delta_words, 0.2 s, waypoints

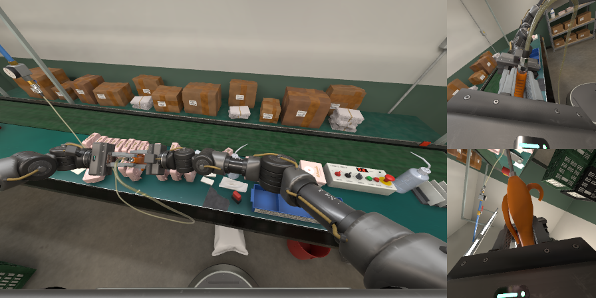R -342 433 368, -99 10 12, -4 58 -81, 40. L -325 407 340, 99 11 3, -4 61 -79, 21. Base. Head 0 46. Camera 738, 0 72 70, 100 0 0

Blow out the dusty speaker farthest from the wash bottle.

R down 1 tipaway 0 close 4 L right 1 up 1 tipaway 0 close 14 B500500500
